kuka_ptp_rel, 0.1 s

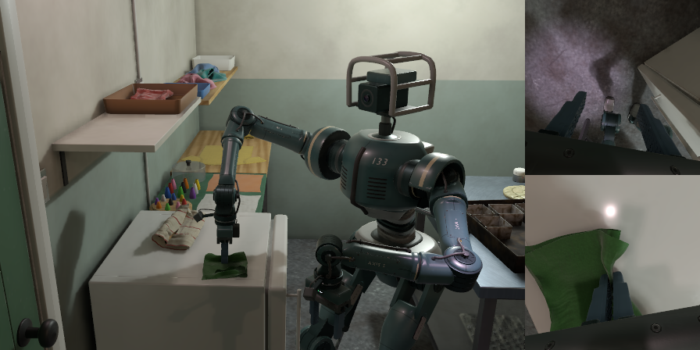R joints -61 144 37 100 -71 51 -96, 477 -232 14, 5 2 -100, -59 -81 -4, 4. L joints 64 42 -66 96 72 -97 50, 483 215 13, 0 0 -100, 3 -100 0, 67. Torso joints 360. Base. Camera 1286 964 773, -59 -74 -32, -78 63 0

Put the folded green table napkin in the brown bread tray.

R: GRIP(5.8)
